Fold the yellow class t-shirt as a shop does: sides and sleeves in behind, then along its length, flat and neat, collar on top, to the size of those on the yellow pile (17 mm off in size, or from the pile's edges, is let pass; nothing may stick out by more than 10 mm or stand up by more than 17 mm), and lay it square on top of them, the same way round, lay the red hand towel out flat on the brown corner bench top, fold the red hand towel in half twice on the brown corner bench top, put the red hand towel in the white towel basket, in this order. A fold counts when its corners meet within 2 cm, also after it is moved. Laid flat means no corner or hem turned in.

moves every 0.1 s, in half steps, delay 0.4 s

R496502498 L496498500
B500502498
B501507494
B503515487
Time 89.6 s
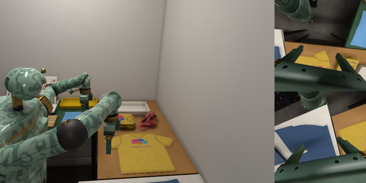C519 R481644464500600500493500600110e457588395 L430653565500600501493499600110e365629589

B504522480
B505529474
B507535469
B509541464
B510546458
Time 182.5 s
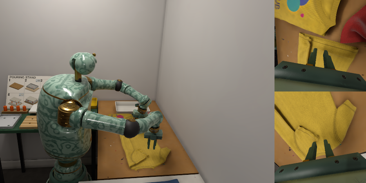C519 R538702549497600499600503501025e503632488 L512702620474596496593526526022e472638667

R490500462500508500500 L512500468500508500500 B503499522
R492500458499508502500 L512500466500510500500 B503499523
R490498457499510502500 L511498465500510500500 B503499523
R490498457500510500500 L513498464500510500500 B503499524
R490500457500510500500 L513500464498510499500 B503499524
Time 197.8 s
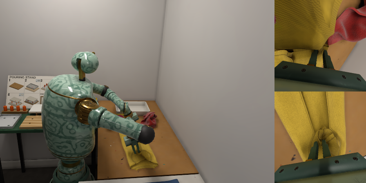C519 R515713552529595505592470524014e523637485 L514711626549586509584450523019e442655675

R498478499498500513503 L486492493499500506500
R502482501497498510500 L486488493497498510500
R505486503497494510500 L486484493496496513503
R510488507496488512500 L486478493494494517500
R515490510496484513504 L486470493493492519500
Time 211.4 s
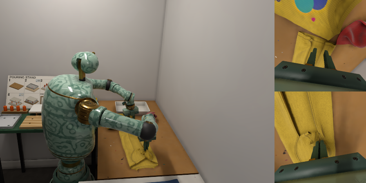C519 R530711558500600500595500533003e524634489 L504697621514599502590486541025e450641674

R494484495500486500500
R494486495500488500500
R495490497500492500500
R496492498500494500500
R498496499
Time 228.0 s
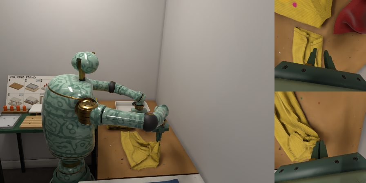C519 R549696563500600500596500528003e526626496 L515697617501600493596501526025e459642665

L480516481505496503500
L484516483504496500497
L485514486503496499500
L486512488502498501500
L489508490502498501500
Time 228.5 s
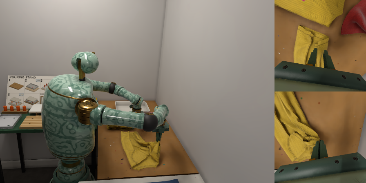C519 R549696563500600500596500528003e526626496 L510702612500600497595500530022e460644664

L493506492502498501500
hold
hold
hold
L500502500501500498500
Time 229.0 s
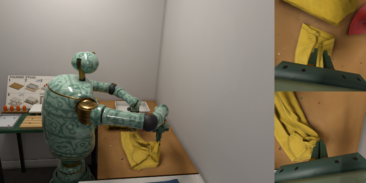C519 R549696563500600500596500528003e526626496 L507705609500600500595500532019e460645662

L498506499502498496497
L496510498500496496500
L496514498500496496500
L497518501501496494500
L496520500501496494500
L496518498500496496500
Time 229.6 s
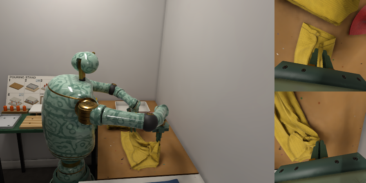C519 R549696563500600500596500528003e526626496 L507707609502600500594498533016e460645662

L498516499502496496500
L498514499
L498512499
L500512500
L498512499
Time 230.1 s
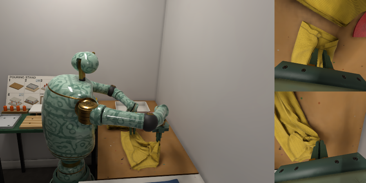C519 R549696563500600500596500528003e526626496 L507712608506600501593494537016e459649663

L498510499
L500506500
L500506500
hold
hold
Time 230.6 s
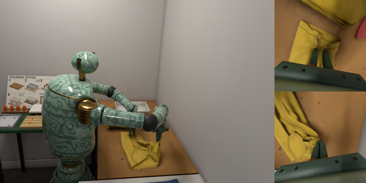C519 R549696563500600500596500528003e526626496 L507715608507600502593493537016e458651662

hold
L497504501500500491500
L499504502502500483495
L500504500502500487500
L500502500502500496497
L502502501
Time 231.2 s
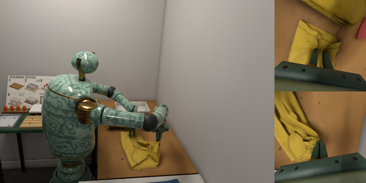C519 R549696563500600500596500528003e526626496 L507716608507600502593493537016e458652662

L504502502500500500497
hold
L502502501500500500506
hold
L502502501500498500495
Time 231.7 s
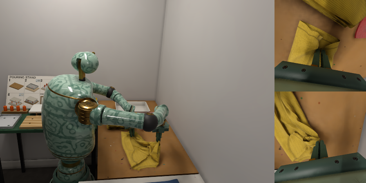C519 R549696563500600500596500528003e526626496 L507716608515599503592485536007e456653663

hold
hold
hold
hold
hold
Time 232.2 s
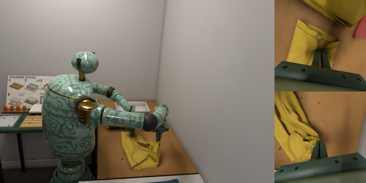C519 R549696563500600500596500528003e526626496 L508716609516599503592484537001e456653663

L500500500
L500496500499502502500
L500492500498502504500
L500488500500500504500
L498486499500500504500
L498484499499500506500
L500484500
L500488500498500504500
L498490499498500504500
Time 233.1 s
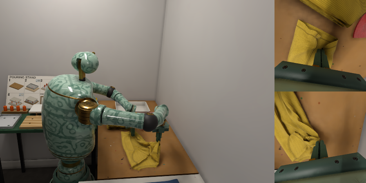C519 R549696563500600500596500528003e526626496 L508714609513599503592487537001e457651663

L497492501
hold
hold
hold
hold
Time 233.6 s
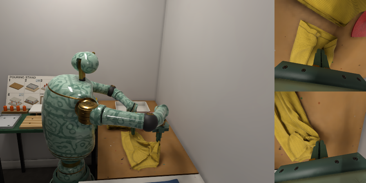C519 R549696563500600500596500528003e526626496 L508711609509600501592491537001e458649663

L500496500
L499490502501502503500
L499482506
R496500498 L500476509499502502500
L499472511499504502500
R497498496 L500468513
L502466514501504503500
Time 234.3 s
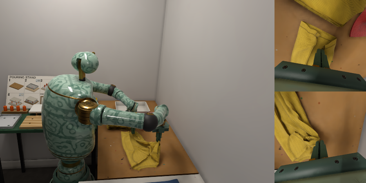C519 R549696563500600500596500528003e526626496 L508709610508600502593492536001e459647664

L502468514501504503500
R498500499 L500472513501504503500
L500474513499504502500
L505476513
R499498497 L506478514499502502500
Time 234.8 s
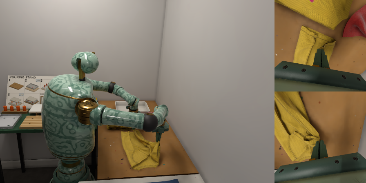C519 R549696562500600500596500528003e526626495 L508701613506600501594494533001e458642666

L510480516501504503500
L512480517
L514482516500504500500
R501498498 L518482518500504500500
L521484517
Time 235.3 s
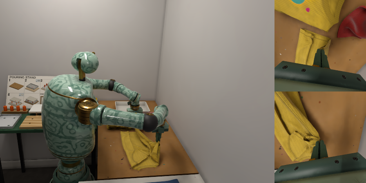C519 R549696562500600500596500528003e526626495 L509695617505600501595496531001e458638668

R503500499 L520486514500502500500
L520490514500502500500
R502498501 L520494514500502500500
R503498499 L522498511
R504500500 L522502509500502500500
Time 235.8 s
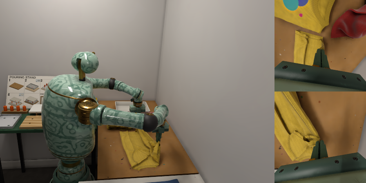C519 R549696562500600500596500528003e526626495 L514690621504600501596496529001e458636668

R507504499 L524504510
R511504501 L526506511
R513506502 L529506510
R514506503 L530508508501502498500
R516508504 L529510510
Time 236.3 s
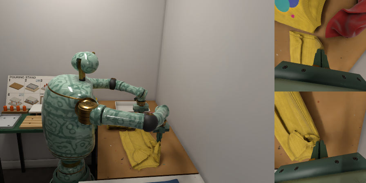C519 R551697562500600500596500528003e526626495 L521690625503600500596497527001e461636666

R517508502 L529510510
R517508502 L527510509500500500500
R516508504 L526512506
R514508503 L526514506
R514508503 L524514505
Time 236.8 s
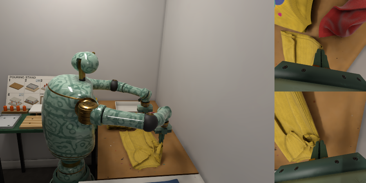C519 R555699563499600500596501528003e526627498 L529692628504600501597496526001e464637661

R513510502 L520514505
R513512502 L520516505
R514512503 L521522504
R514512503 L521526504501500498500
R515514501 L521528504
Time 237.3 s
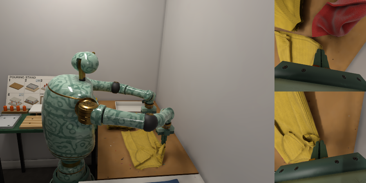C519 R559702563500600500596500528003e526629501 L536696630503600501597497526001e467639655

R514516503 L520528505500500496500
R514516503 L518528504
R514514503 L516528504
R513510502 L514524503501500498500
R508510502 L511520501502500496500
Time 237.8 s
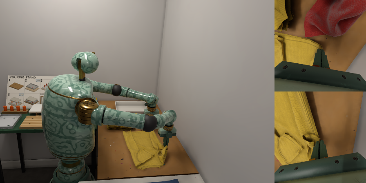C519 R563705564499600500596500528003e526631504 L541702631504600501597496525001e470642649

R506506501 L508514502
R504504502 L504508500
L502504501
hold
hold
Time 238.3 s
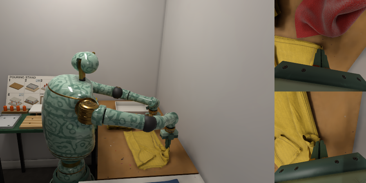C519 R566709565500600500596500528003e526634508 L546709632506600502597493525001e471645643

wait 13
R498498499 L498498499
R496494498 L498496499
R496490498501500498500 L496492498499498497500
R492486498500500496500 L494488499
R489482499500500496500 L491486500499498497500
